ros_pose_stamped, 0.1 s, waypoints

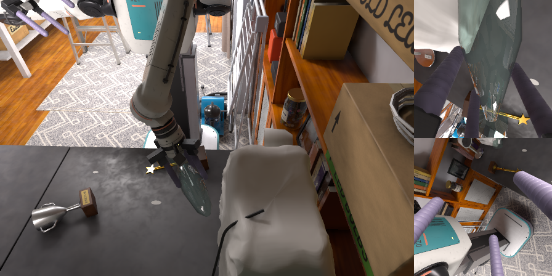R 376 -232 1212, 22 76 -60, 95 -32 -5, 116. L 711 182 916, 17 36 -92, 59 -78 -20, 74. Camera 1183 264 1526, -71 -5 -70, -5 100 -2
right_pose: {position: {x: 0.3764, y: -0.2319, z: 1.2122}, orientation: {x: -0.734, y: -0.513, z: -0.347, w: 0.278}}
right_gripper: {position: 0.1160}
left_pose: {position: {x: 0.7110, y: 0.1817, z: 0.9159}, orientation: {x: -0.933, y: -0.296, z: -0.138, w: 0.151}}
left_gripper: {position: 0.0743}

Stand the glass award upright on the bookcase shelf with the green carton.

right_pose: {position: {x: 0.3759, y: -0.2317, z: 1.2123}, orientation: {x: -0.734, y: -0.513, z: -0.348, w: 0.278}}
left_pose: {position: {x: 0.7011, y: 0.1866, z: 0.9756}, orientation: {x: -0.913, y: -0.292, z: -0.229, w: 0.169}}
left_gripper: {position: 0.0648}
